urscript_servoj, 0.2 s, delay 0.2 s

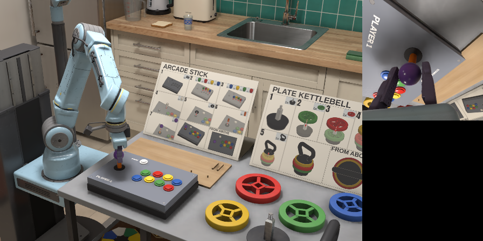R joints 131 -20 102 115 1 75 -106, 427 -95 105, -1 0 -100, -72 69 1, 41. Torso joints 322. Camera 1314 -1195 912, -45 77 -44, 86 51 1
servoj([2.2799, -0.3412, 1.7717, 2.0024, 0.0089, 1.3012, -1.8446])
rq_move(112)
set_torso([0.322])

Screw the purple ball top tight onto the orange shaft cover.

servoj([2.4696, -0.2184, 2.0264, 2.0006, -0.1178, 1.2410, -2.5871])
